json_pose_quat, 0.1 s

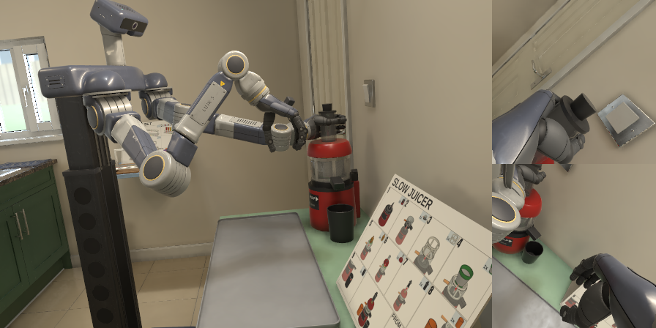R 553 -265 338, 0 0 -100, 97 23 0, 45, tips 15 17 124, 21 77 125, 4 77 125, -13 78 122, -28 79 109. L 744 37 358, 100 2 1, 2 -100 -7, 4, tips 16 -29 121, 21 -52 123, 4 -45 121, -12 -50 122, -26 -55 107. Base. Camera 561 -1261 502, -11 97 -20, 99 9 -10
{"right": {"position": [0.553, -0.265, 0.338], "rotation": [0.002, -0.621, -0.783, 0.001], "gripper": 0.045, "thumb": [0.015, 0.017, 0.124], "index": [0.021, 0.077, 0.125], "middle": [0.004, 0.077, 0.125], "ring": [-0.013, 0.078, 0.122], "little": [-0.028, 0.079, 0.109]}, "left": {"position": [0.744, 0.037, 0.358], "rotation": [0.032, -0.702, 0.016, -0.711], "gripper": 0.004, "thumb": [0.016, -0.029, 0.121], "index": [0.021, -0.052, 0.123], "middle": [0.004, -0.045, 0.121], "ring": [-0.012, -0.050, 0.122], "little": [-0.026, -0.055, 0.107]}, "base": [0.000, 0.000, 0.000]}

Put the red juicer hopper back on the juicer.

{"right": {"index": [0.021, 0.077, 0.126]}, "left": {"position": [0.744, 0.037, 0.356], "rotation": [0.032, -0.702, 0.015, -0.712], "gripper": 0.000, "thumb": [0.018, -0.050, 0.116], "index": [0.020, -0.039, 0.119], "little": [-0.025, -0.054, 0.107]}}
